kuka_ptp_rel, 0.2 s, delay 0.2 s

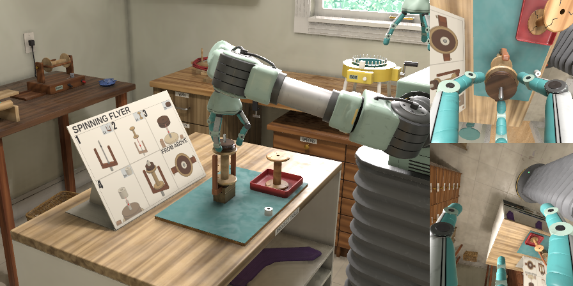R joints 7 126 17 105 -92 125 69, 305 -424 413, 0 0 -100, 0 100 0, 142, tips 0 -82 147, 71 41 147, -71 41 147. L joints 108 30 -108 84 -104 100 -112, 561 182 188, 0 0 -100, -66 -75 0, 64, tips 0 40 146, 35 -20 146, -35 -20 146. Torso joints 411. Base. Camera -394 1289 745, 62 -70 -36, -75 -67 0

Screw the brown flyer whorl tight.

L: PTP_REL {A1 -0.95, A2 0.26, A3 1.71, A4 0.02, A5 -1.59, A6 1.50, A7 23.23}
L: GRIP(64.0)
